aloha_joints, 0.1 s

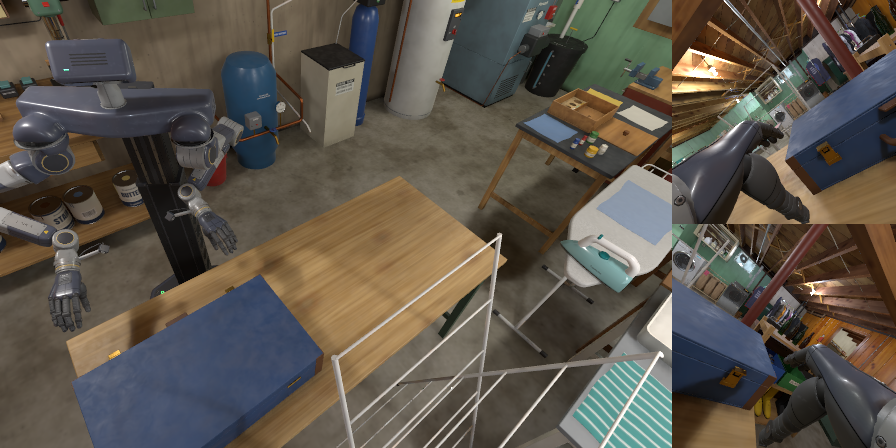R joints 59 72 -134 118 -35 -58 109, 469 -125 207, 56 14 -82, 79 21 58, 96, tips 15 -12 123, 21 103 125, 4 106 125, -13 107 122, -28 104 102. L joints -13 -66 -21 129 -104 -62 109, 235 255 201, 48 34 -81, -66 -47 -59, 96, tips 15 12 123, 21 -105 124, 4 -107 125, -12 -107 122, -28 -105 102. Torso joints 670. Base. Camera 1073 465 1235, -66 15 -73, 13 99 9
[-0.229, -1.158, -0.363, 2.252, -1.819, -1.081, 1.909, 1.00, 0.015, 0.012, 0.123, 0.021, -0.105, 0.124, 0.004, -0.107, 0.125, -0.012, -0.107, 0.122, -0.028, -0.105, 0.102, 1.021, 1.250, -2.340, 2.062, -0.615, -1.014, 1.911, 1.00, 0.015, -0.012, 0.123, 0.021, 0.103, 0.125, 0.004, 0.106, 0.125, -0.013, 0.107, 0.122, -0.028, 0.104, 0.102, 0.670, 0.000, 0.000, 0.000]

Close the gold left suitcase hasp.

[-0.262, -1.151, -0.368, 2.245, -1.809, -1.116, 1.911, 1.00, 0.015, 0.012, 0.123, 0.021, -0.106, 0.124, 0.004, -0.106, 0.125, -0.012, -0.106, 0.121, -0.028, -0.104, 0.102, 1.041, 1.243, -2.361, 2.055, -0.660, -1.004, 1.933, 1.00, 0.015, -0.012, 0.123, 0.021, 0.106, 0.125, 0.004, 0.106, 0.125, -0.013, 0.107, 0.122, -0.028, 0.105, 0.102, 0.672, 0.000, 0.000, 0.000]
